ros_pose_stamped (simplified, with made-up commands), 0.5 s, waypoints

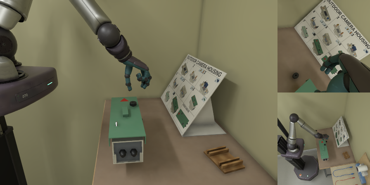R 436 249 196, 0 -1 -100, 77 64 0, 46, tips 15 16 125, 23 78 125, 6 78 125, -10 40 66, -22 39 59. Base. Camera 586 -491 455, -18 92 -35, 98 19 0
pose: {position: {x: 0.4358, y: 0.2487, z: 0.1959}, orientation: {x: 0.427, y: 0.904, z: -0.003, w: 0.003}}
gripper: {position: 0.0465}
thumb: {thumb_x: 0.0146, thumb_y: 0.0163, thumb_z: 0.1247}
index: {index_x: 0.0235, index_y: 0.0776, index_z: 0.1251}
middle: {middle_x: 0.0061, middle_y: 0.0779, middle_z: 0.1249}
ring: {ring_x: -0.0098, ring_y: 0.0402, ring_z: 0.0659}
little: {little_x: -0.0216, little_y: 0.0393, little_z: 0.0593}
base: {forward: 0.0000, left: 0.0000, turn_left: 0.000}

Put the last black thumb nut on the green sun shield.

pose: {position: {x: 0.4364, y: 0.2685, z: 0.1925}, orientation: {x: 0.096, y: 0.995, z: -0.002, w: 0.002}}
gripper: {position: 0.0466}
thumb: {thumb_x: 0.0147, thumb_y: 0.0163, thumb_z: 0.1247}
index: {index_x: 0.0234, index_y: 0.0775, index_z: 0.1252}
middle: {middle_x: 0.0062, middle_y: 0.0778, middle_z: 0.1249}
ring: {ring_x: -0.0099, ring_y: 0.0401, ring_z: 0.0656}
little: {little_x: -0.0213, little_y: 0.0392, little_z: 0.0587}
base: {forward: -0.0001, left: -0.0001, turn_left: 0.000}
